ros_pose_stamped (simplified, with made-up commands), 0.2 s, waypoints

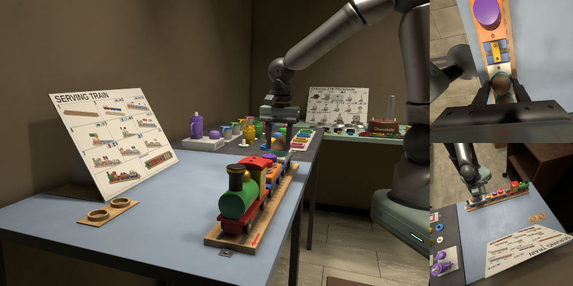R 385 -193 105, 0 0 -100, 82 -57 0, 49. Camera 742 759 318, -16 -97 -20, -99 16 1
pose: {position: {x: 0.3847, y: -0.1927, z: 0.1046}, orientation: {x: -0.887, y: -0.463, z: 0.002, w: 0.001}}
gripper: {position: 0.0488}

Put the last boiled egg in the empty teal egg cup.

pose: {position: {x: 0.3837, y: -0.1925, z: 0.1306}, orientation: {x: -0.887, y: -0.463, z: 0.002, w: 0.001}}
gripper: {position: 0.0548}
